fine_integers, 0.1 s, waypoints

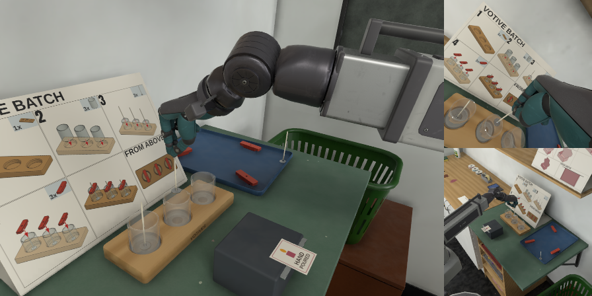R 709 -120 179, 15 -12 -98, 87 -46 19, 0, tips 17 49 119, 16 59 122, 4 53 122, -9 31 79, -18 32 70. Camera 544 349 426, 15 -89 -43, -98 -19 5
70882,-11958,17932,25453,15169,1009,0,1700,4869,11878,1637,5936,12175,394,5280,12214,-870,3126,7866,-1838,3210,7049

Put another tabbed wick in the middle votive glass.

70806,-11908,17158,25547,15110,915,0,1627,4967,11833,1638,5893,12143,408,5178,12173,-880,3151,7746,-1751,3256,7048
